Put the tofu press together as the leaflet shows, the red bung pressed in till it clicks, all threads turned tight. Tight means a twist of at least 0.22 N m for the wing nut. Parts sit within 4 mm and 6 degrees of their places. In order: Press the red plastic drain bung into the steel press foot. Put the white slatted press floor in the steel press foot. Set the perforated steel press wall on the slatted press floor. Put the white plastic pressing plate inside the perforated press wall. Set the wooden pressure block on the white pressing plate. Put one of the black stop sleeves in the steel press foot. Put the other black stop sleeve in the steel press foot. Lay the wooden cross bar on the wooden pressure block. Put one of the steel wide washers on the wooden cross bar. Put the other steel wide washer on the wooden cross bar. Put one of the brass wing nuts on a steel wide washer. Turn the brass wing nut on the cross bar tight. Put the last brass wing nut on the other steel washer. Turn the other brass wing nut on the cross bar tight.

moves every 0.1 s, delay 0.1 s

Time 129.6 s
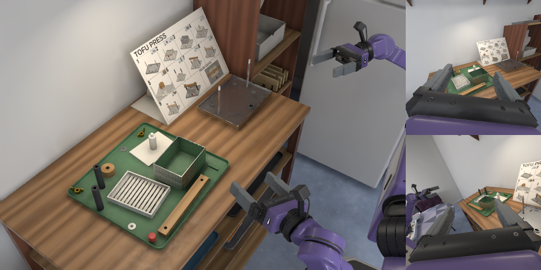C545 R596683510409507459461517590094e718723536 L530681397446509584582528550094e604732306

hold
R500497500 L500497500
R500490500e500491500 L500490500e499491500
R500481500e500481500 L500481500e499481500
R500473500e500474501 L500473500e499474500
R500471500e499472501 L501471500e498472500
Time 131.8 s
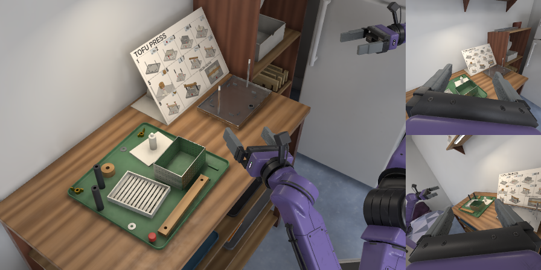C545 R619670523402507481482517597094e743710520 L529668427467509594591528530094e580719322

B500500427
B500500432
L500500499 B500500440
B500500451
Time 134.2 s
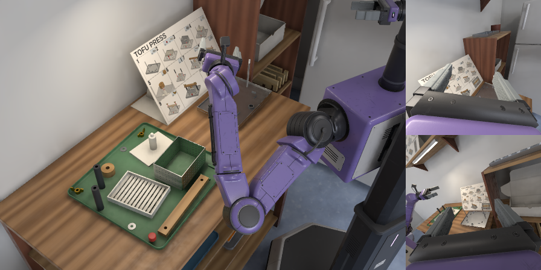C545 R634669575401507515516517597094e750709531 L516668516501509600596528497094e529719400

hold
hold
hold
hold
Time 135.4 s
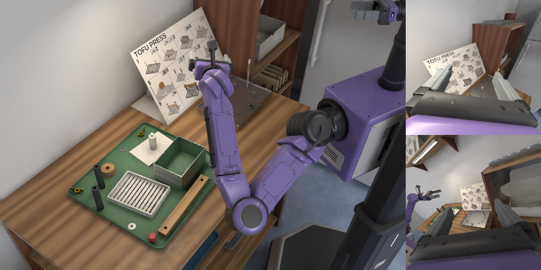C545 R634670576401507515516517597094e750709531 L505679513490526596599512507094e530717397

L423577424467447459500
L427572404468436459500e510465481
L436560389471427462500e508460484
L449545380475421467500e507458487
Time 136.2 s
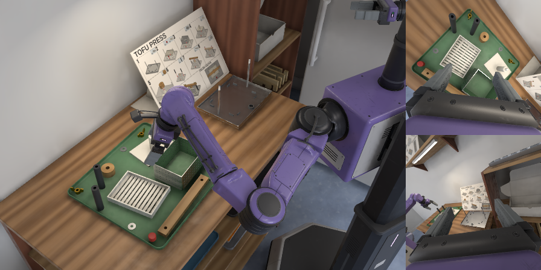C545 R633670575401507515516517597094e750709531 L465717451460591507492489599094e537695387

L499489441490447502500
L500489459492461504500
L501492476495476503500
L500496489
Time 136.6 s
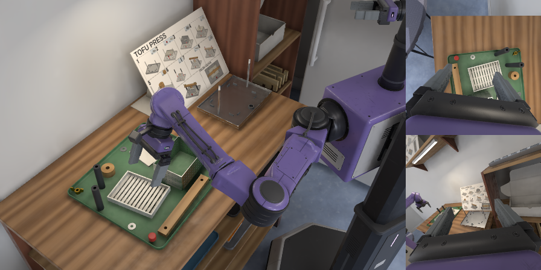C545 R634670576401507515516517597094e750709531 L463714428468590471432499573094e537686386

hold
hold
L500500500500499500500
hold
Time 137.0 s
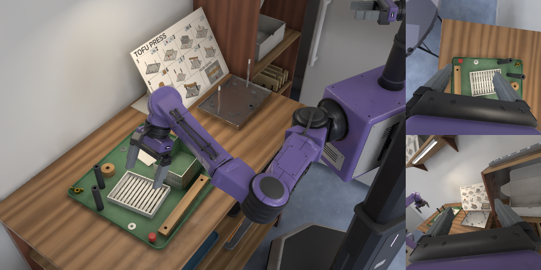C545 R634670576401507515516517597094e750709531 L463713426470589466425500566094e537684387

hold
L502506493500498500500
L503513483501495499500
L505524472502492499500
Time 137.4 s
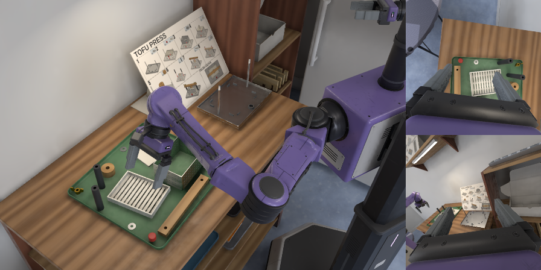C545 R634670576401507515516517597094e750709531 L463713425470589466424500565094e537684387

L505533465502490499460
L506542465502490499460
L505547468502490499460
L504551475501492499486
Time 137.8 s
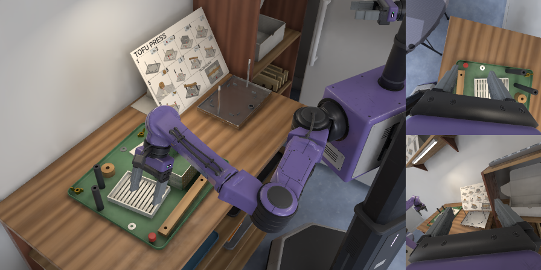C545 R634670575401507515516517597094e750709531 L465723415475590465418500557054e543690383

L503554482501494499500
L502551490
L501543495
L501529499
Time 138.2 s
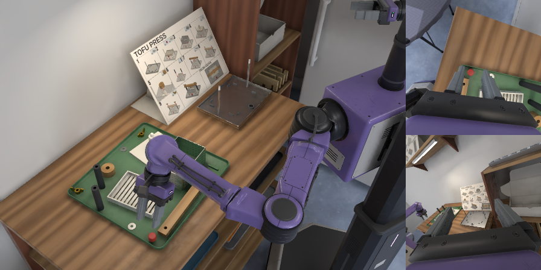C545 R634670576401507515516517597094e750709531 L466741407479591464413500550040e547698382

L501515500
hold
hold
hold
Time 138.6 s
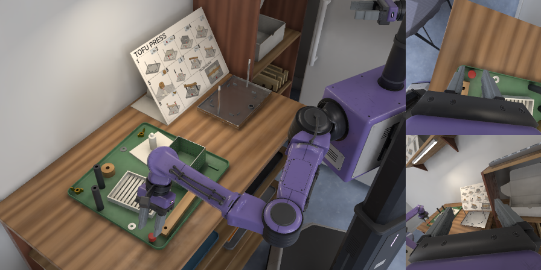C545 R633670576401507515516517597094e750709531 L466749407479591464413500550040e548701382

L500513500
L499525499
L499530499
L499525500
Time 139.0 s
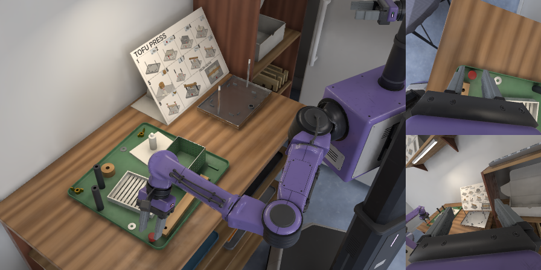C545 R634670576401507515516517597094e750709531 L466754407479591464413500550040e548703382

L500515501
L501507500
L501502500
hold
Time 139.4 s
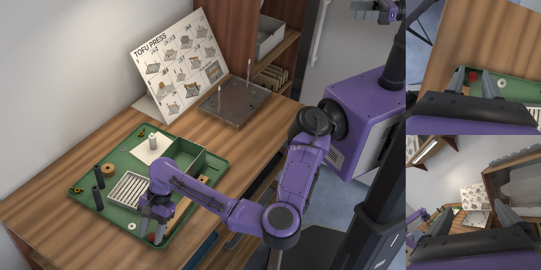C545 R634670576401507515516517597094e750709531 L466759407479591464413500550040e548705383

hold
L500500500500500500460
hold
hold
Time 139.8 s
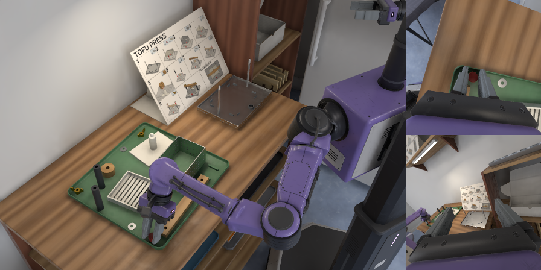C545 R633670576401507515516517597094e750709531 L466759407479591464413500550021e549706382

hold
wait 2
L500483500500501500500
L499465500500503500500
L499447501500509500500
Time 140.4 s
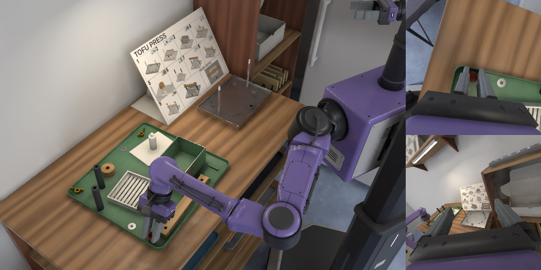C545 R633670576401507515516517597094e750709531 L466756407479591464414500550021e549705382

L500439504500514500500
L504441515500519500500
L508451528500522499500
L514470545500523499500
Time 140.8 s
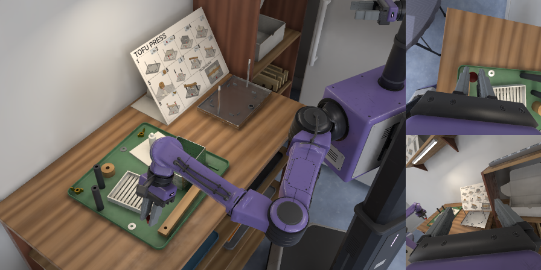C545 R634670575401507515516517597094e750709531 L466737410473591469423499564021e550698381

L519487557500522500500
L522499564500521500500e488497505
L523503567500520500500e484497506
L524505568500520499500
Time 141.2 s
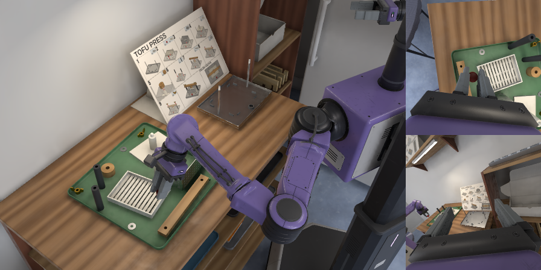C545 R634670576401507515516517597094e750709531 L473732429466591476442500582021e549696381

L524505568501520499500
L525506567501520499500
L526505567501520500500
L528505567500520500500
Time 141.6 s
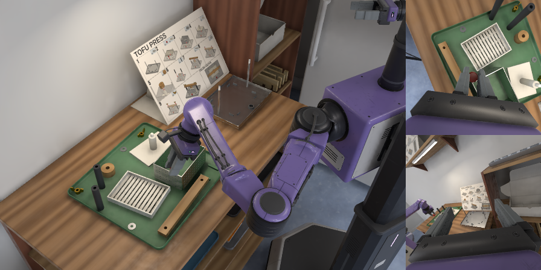C545 R633670576401507515516517597094e750709531 L482733454461591486466500594021e538695386

L529505566500520500500
L531505565501520500500
L532505564501520500500
L534505564501520500500
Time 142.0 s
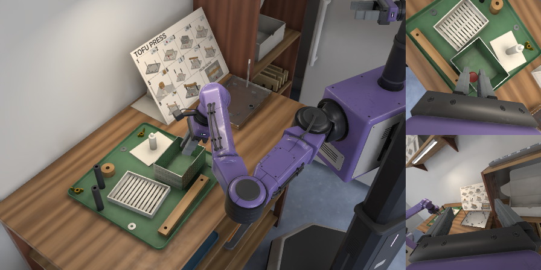C545 R633670576401507515516517597094e750709531 L491735474459591494486500599021e528695393

L536505563501520499500
L538505562501521499500
L539504561501521499500
L541504560501521500500
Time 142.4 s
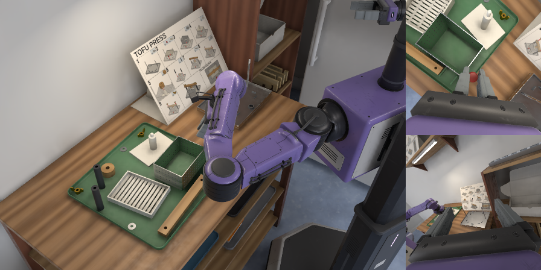C545 R633670576401507515516517597094e750709531 L504737495459591504510500600021e515693408

L543504559500520500500
L544505557500520500500
L545505557501520500500e483493565
L546505556501520499500
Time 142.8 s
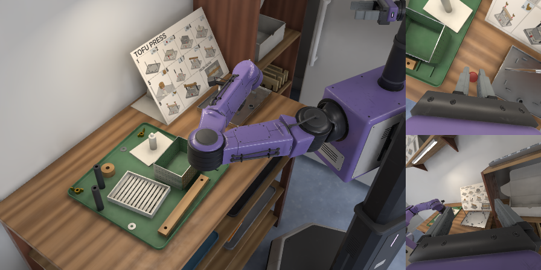C545 R633670576401507515516517597094e750709531 L518738515460591513533501594021e505688429

L548505556501520499500
L548504555501520499500
L548504556501520500500
L548505555501520500500
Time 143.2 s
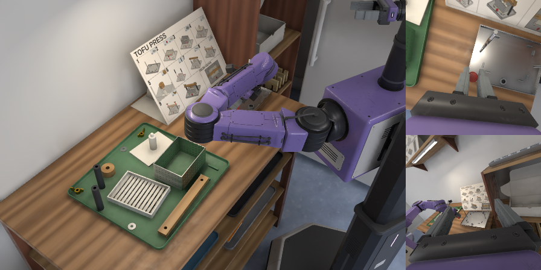C545 R633670576401507515516517597094e750709531 L534740533465591522554501584021e503687452

L546507553501519500500
L536516542501515499500
L524523529501511499500
L512521515
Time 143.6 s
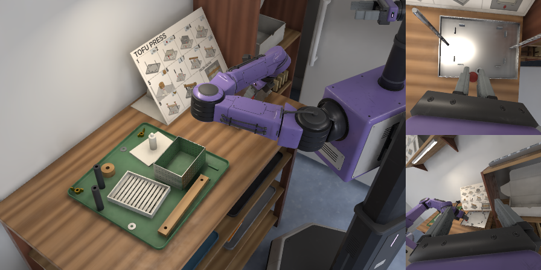C545 R634670576401507515516517597094e750709531 L549743550470591528570501571021e507687472

hold
hold
hold
hold
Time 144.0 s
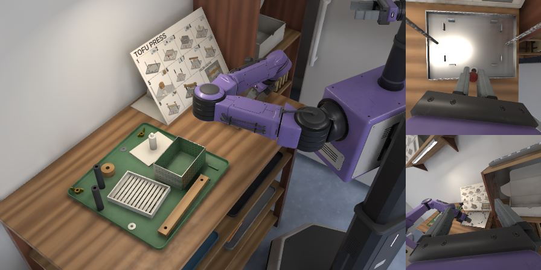C545 R634670576401507515516517597094e750709531 L551747552472591530573500569021e508689476

hold
L498508504
L497515507
L497519508
L498518507
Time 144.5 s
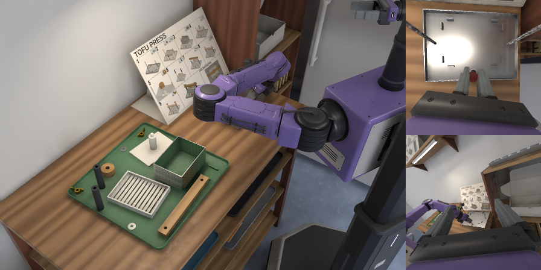C545 R634670575401507515516517597094e750709531 L550750553472591530572500569021e508690477

L499516504
L499513502
L499513500
L500514500
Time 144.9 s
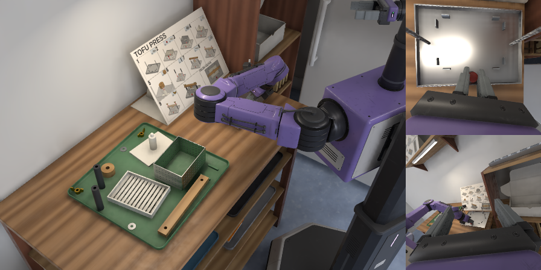C545 R634670575401507515516517597094e750709531 L550755555471591530572500569021e509693478

L500514500
hold
hold
hold
L500504500
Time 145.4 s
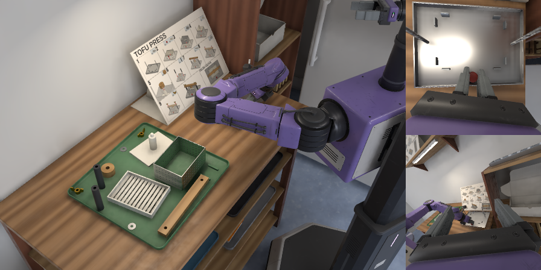C545 R634670575401507515516517597094e750709531 L550756555471590531572500569021e509693478

L500499500e499503498
hold
L500498500
hold
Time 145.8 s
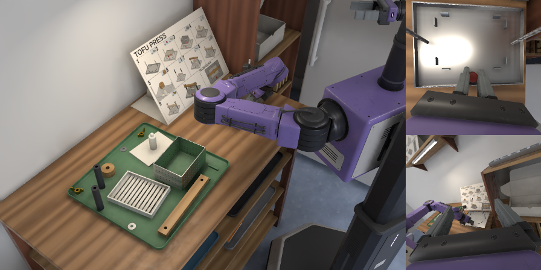C545 R633670576401507515516517597094e750709531 L550756555472591530573500569021e509694478

hold
hold
L500498500500500501513
hold
hold
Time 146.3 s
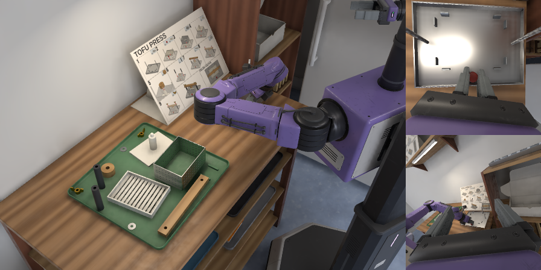C545 R633670576401507515516517597094e750709531 L550756555472591530573500569029e509694478

hold
hold
hold
L500485500
L499470498
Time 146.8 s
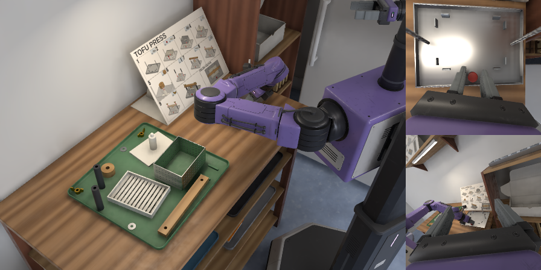C545 R634670576401507515516517597094e750709531 L550756555471591530572500569034e509694478

L489462488500498499500
L478467474500496499500
L466478462500495500500
L459488454500495500500
